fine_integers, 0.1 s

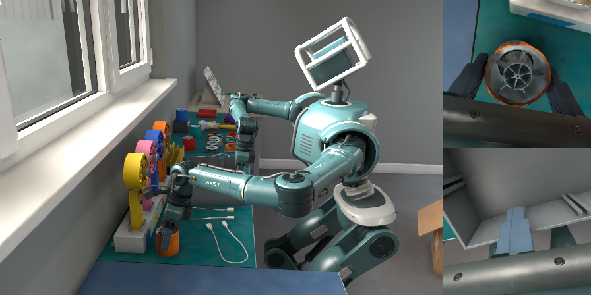R 346 -22 71, 8 0 -100, -2 -100 0, 0. L 559 321 43, 25 0 -97, -3 -100 -1, 69. Base. Camera 402 1183 631, 1 -94 -34, -100 -2 2
34636,-2241,7138,31375,-316,1335,0,55936,32104,4344,-31133,415,-3969,6949,0,0,0

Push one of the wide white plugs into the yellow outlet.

33434,-2148,7896,31370,-283,1171,0,55770,32202,4289,-31122,416,-4018,6100,-5,0,0
